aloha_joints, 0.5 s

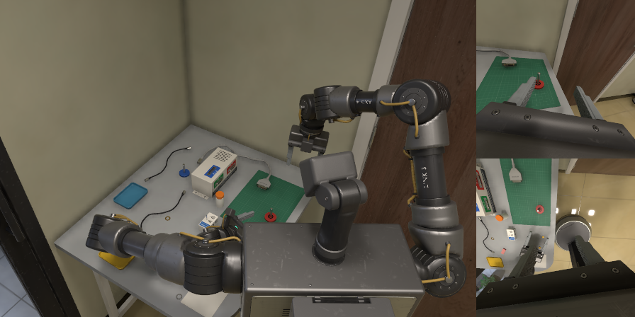R joints 145 -3 -135 96 -30 52 -148, 483 -16 329, -5 5 -100, -26 -96 -4, 75. L joints 57 54 -114 133 33 -22 -136, 438 109 101, 60 -76 -23, -78 -62 0, 75. Torso joints 682. Base. Camera -477 209 1200, 75 -2 -66, -1 -100 2
[1.002, 0.945, -1.984, 2.313, 0.576, -0.387, -2.370, 0.68, 2.529, -0.061, -2.348, 1.671, -0.522, 0.910, -2.589, 0.68, 0.682, 0.000, 0.000, 0.000]

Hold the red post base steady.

[1.065, 0.902, -2.002, 2.180, 0.542, -0.326, -2.253, 0.68, 2.165, -0.096, -2.278, 1.478, -0.637, 0.757, -2.294, 0.68, 0.681, 0.000, 0.000, 0.000]
